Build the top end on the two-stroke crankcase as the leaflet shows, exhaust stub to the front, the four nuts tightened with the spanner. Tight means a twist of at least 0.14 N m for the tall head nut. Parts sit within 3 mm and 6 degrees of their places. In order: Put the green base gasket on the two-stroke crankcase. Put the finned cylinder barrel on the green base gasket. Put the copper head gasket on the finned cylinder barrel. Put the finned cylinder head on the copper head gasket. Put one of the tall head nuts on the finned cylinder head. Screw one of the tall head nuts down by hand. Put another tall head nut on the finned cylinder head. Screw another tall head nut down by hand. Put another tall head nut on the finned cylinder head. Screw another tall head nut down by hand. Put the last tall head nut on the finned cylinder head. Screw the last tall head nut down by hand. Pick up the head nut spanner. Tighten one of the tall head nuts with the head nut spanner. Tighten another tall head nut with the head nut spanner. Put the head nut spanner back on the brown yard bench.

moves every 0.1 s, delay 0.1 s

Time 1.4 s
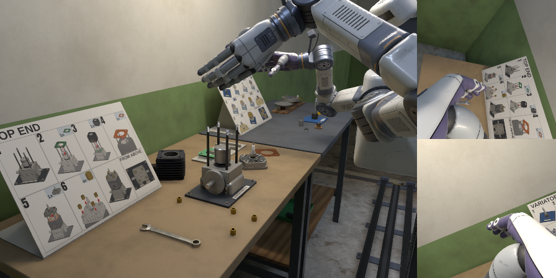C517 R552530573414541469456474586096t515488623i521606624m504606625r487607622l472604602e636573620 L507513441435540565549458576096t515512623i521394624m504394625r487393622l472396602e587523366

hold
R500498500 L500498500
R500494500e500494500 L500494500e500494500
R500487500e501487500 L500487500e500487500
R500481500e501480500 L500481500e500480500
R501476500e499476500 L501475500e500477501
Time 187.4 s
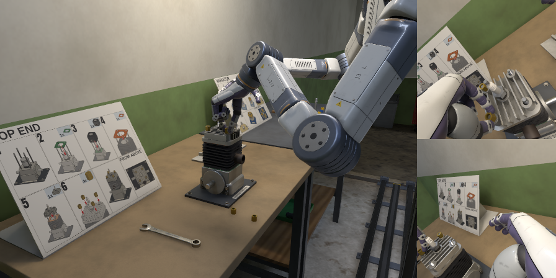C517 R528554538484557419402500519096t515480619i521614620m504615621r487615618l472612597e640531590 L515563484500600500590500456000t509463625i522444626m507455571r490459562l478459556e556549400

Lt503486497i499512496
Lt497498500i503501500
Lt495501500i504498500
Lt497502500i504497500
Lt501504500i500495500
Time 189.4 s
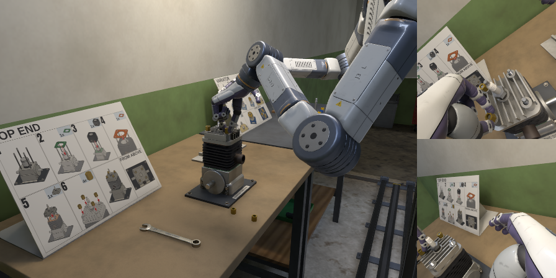C517 R528554538484557419402500519096t515480619i521614620m504615621r487615618l472612597e640531590 L515563484500600500590500456000t508463625i521444626m507455571r490459562l478459556e556549400

Lt497497499i503502499
Lt496500499i504499499
Lt496501500i505498500
Lt499503500i502496500
Lt504505500i496494500
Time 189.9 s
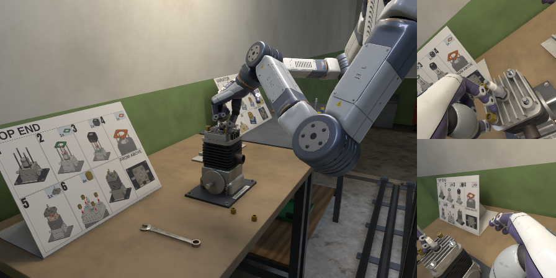C517 R528554538484557419402500519096t515480619i521614620m504615621r487615617l472612597e640531590 L515563484500600500590500456000t503463625i527443626m507455571r490459562l478459556e556549400

Lt510506500i491494500
Lt511505500i489496500
Lt508500500i493501500
Lt504493499i498507499
Lt502487497i501513497
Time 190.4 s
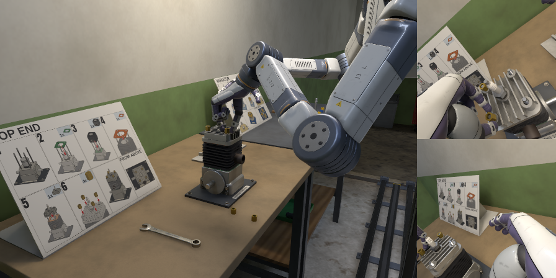C517 R528554538484557419402500519096t515480619i521614620m504615621r487615618l472612597e640531590 L515563484500600500590500456004t515467625i516440625m507455571r490459562l478459556e556549400

Lt501486497i502513497
Lt498487496i502513496
hold
Lt498487496
Li503513496
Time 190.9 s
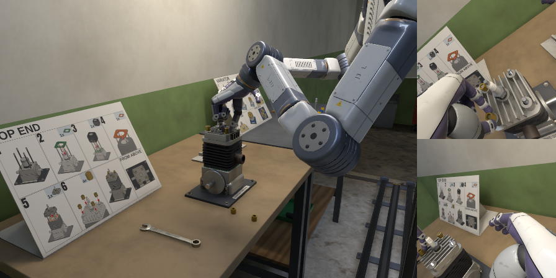C517 R528554538484557419402500519096t515480619i521614620m504615621r487615618l472612597e640531590 L515563485500600500590500456001t513465625i516442626m507455571r490459562l478459556e556549400

Lt500486497i504513496
Lt500485497
Li502513496
Lt502485497
hold
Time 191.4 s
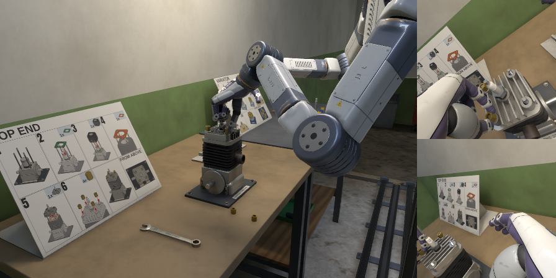C517 R528554538484557419402500519096t515480619i521614620m504615621r487615618l472612597e640531590 L515563484500600500590500456000t507462625i523445626m507455571r490459562l478459556e556549400

Lt497499500i503500500
Lt496501500i505498500
Lt497502500i504497500
Lt502505500i499495500
Lt508506500i493494500
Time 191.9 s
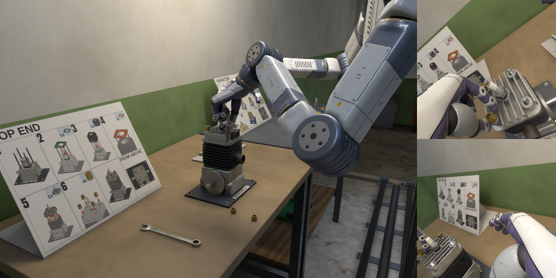C517 R528554538484557419402500519096t515480619i521614620m504615621r487615618l472612597e640531590 L515563484500600500590500456000t504463625i527443626m507455571r490459562l478459556e556549400

Lt511506500i489495500
Lt509503499i491498499
Lt506496499i496504499
Lt503489498i500511498
Lt501486497i502514497
